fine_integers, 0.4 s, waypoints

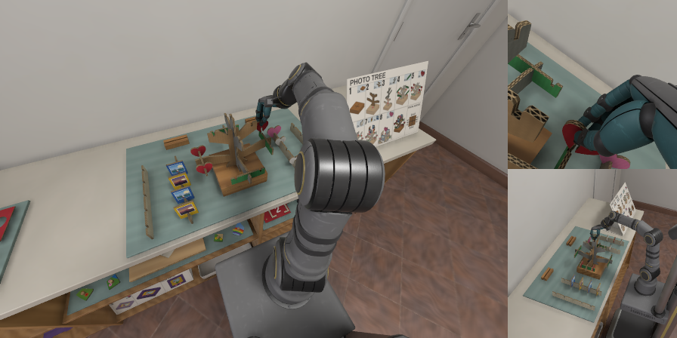R 486 -102 185, 2 26 -97, 100 1 2, 2, tips 13 32 104, 18 47 106, 3 47 105. Base. Head -23 51. Camera 10 128 577, 58 -25 -78, -39 -92 0
48630,-10174,18536,-20773,-21086,-2938,231,1297,3190,10447,1806,4677,10570,289,4685,10522,0,0,0,-4050,8878

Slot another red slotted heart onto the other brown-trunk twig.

48630,-10128,17325,-20874,-21091,-3285,0,1296,3802,10261,1765,4371,10427,307,4450,10429,-1,1,2,-4031,8865
